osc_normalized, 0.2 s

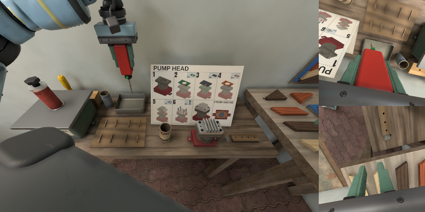R 566 -346 1007, 0 1 -100, 92 39 1, 22. L 504 309 1099, 0 -1 -100, -42 91 -1, 42. Base. Head 24 47. Camera 192 33 1296, 62 28 -73, 41 -91 0

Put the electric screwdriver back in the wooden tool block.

[0.000, 0.000, 0.000, 0.000, 0.000, 0.000, 0.60, 0.022, 0.297, 0.006, 0.000, 0.000, 0.000, 0.42, 0.000, 0.000, 0.000, 0.000, 0.000]
